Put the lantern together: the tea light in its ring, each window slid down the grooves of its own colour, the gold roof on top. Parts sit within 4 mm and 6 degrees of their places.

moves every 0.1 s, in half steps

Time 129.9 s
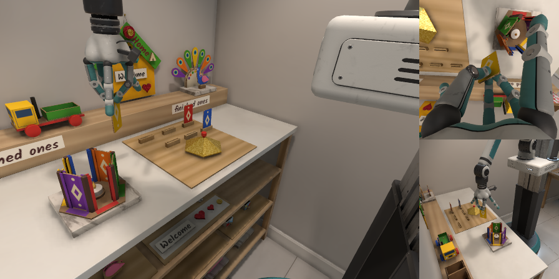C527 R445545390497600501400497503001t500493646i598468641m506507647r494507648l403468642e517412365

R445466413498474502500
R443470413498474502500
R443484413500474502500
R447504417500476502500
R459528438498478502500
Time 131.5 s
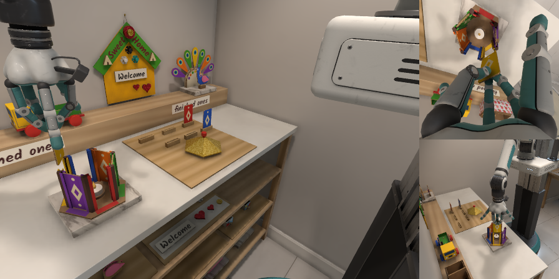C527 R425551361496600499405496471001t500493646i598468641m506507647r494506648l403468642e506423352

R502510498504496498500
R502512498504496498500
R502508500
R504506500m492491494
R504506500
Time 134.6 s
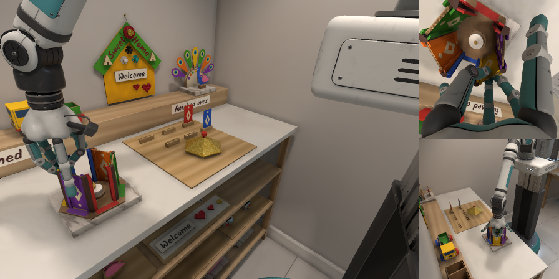C527 R425578361497600500405497468001t500493646i598468641m506507647r494506647l403468642e498442353

hold
Rt500504498i501500500m496496497r504495496l499500499
R502500500t500501500m500499500r500499500l499500500
Rt500499500m500501500r500501500
Rm500501500l499499499
Rt500499499i499500501m500501499r500501499
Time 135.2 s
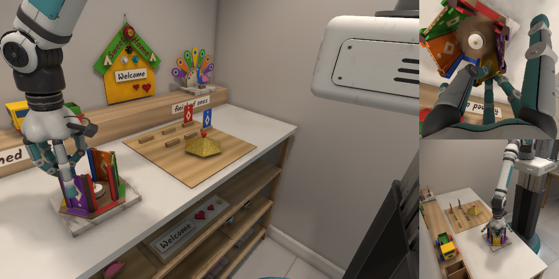C527 R425579361497600500405497468005t500491646i599468641m508509648r493508648l403468642e498443353

Rt500499499i500500501m500501499r499501499l499500500
Rt500495499i501499499m502503499r497504499l499500499
Rt500491500i507497494m504506499r495507499l492498494
Rt500490501i509497493m504507500r495508500l490497493
Ri509497493
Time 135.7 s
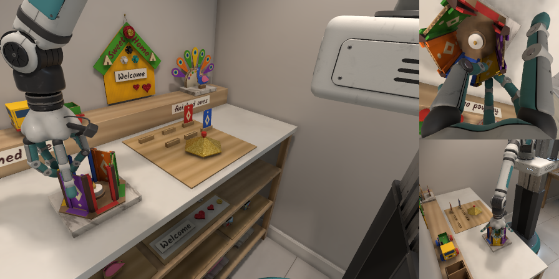C527 R425579361497600500405497468021t500481646i602467639m511514646r489514647l397467638e498443353

Rt500497501i512496490l493498495
R504492502r500501500l494498494
R504480502l494498494
R504462504500502502500l496499497
R508442510500508500500l495498495
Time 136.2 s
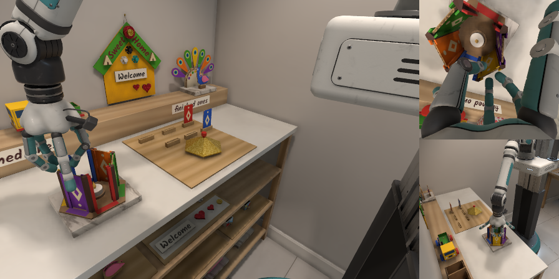C527 R425574361496600500405497470025t500479647i612464630m512516647r488517647l391465633e499439353

R516432526500512500500l496498496
R531444556500518500500i501500499l497499497
R543462582500522500500
R549482595498524498500
R551496599498524498500i502499498
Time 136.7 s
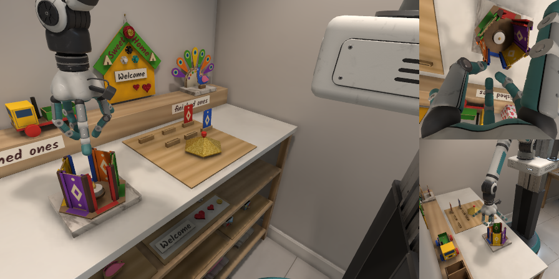C527 R434563380497600500401497488025t500480647i611464631m512516647r488517647l388464629e505428361

R553504599500524498500
R551504599502522500500
R551506599500522500500i501500499
R551506599500524498500
R553506599500524498500
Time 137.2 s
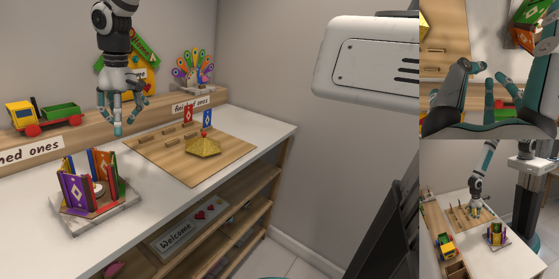C527 R447565406498600500400498509025t500480647i613463629m512516647r488517647l387464629e511427375

R553506599500524500500
R553506599500524500500
R551506599500522498500
R551506599500522498500
R551508599502524500500
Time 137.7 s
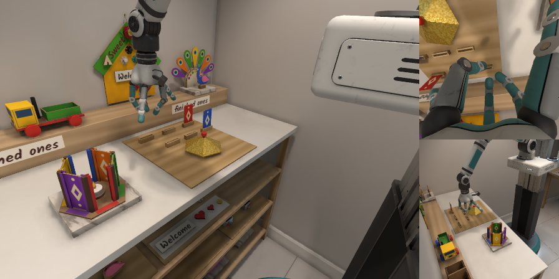C527 R461567432499600500405499531025t500480647i613463629m512516647r488517647l387464629e517430389

R551506599502524500500
R551506599500524500500
R551506599500524500500
R551506599500524500500
R551506599500522498500
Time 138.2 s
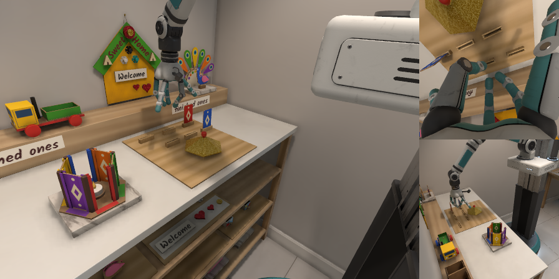C527 R474570459499600500414499551025t500480647i613463629m512516647r488517647l387464629e525436403

R551506599500522500500
R551508597500524500500
R549508593502524500500
R541510578502518500500
R533510560500514500500
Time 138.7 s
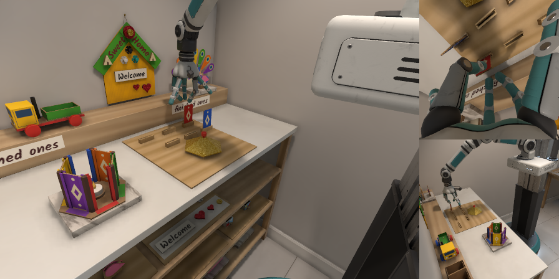C527 R486572483499600499425500567025t500480647i613463629m512516647r488517647l387464629e533448414

R522512540
R514512524
R506510508
R502508500
hold
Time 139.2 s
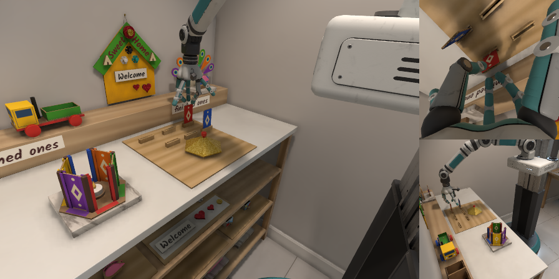C527 R489576488499600499427500568025t500480647i613463629m512516647r488517647l387464629e535455417

hold
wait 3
R500498496
hold
hold
hold
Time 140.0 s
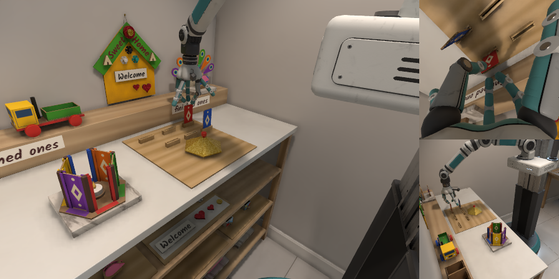C527 R488576487499600499427500568025t500480647i613463629m512516647r488517647l387464629e534455417

R498512498502500498500t500503500m498498500r502497500
R496526500t500506500m497496500r503495500
R498530498m497496500
R500524498t500506500m497496500r504495500
R502516498t500506500m497495500r504495500
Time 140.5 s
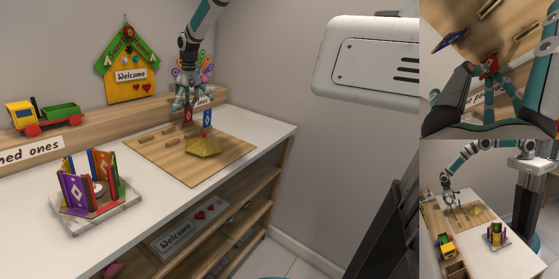C527 R488582488500600500427500568012t500486647i613463629m509512647r492511647l387464629e533460417

R500510498t500506500m497495500r504495500
Rt500506499m496495499r504495499
Rt500506499m496495499r505494501
Rt500501499m495494501
Rt500503498i499500500m497497498r503497497
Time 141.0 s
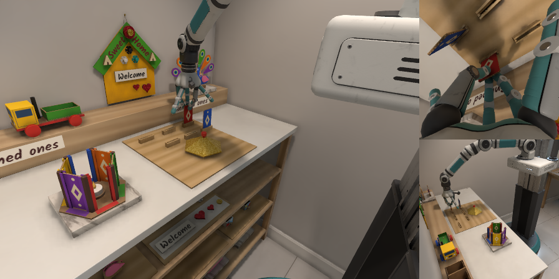C527 R488583488500600500427500568003t500491647i613463629m507508650r494507651l387464629e533462417

Rt500507496i497501503m495495495r505494493l503501503
Rt500512493i494502505m493493491r507491490l506502505
R502496500i494502505m493492492
R502486498t500511494i494502505m493491493r508490492l506502505
R502474496i494502505l506502505
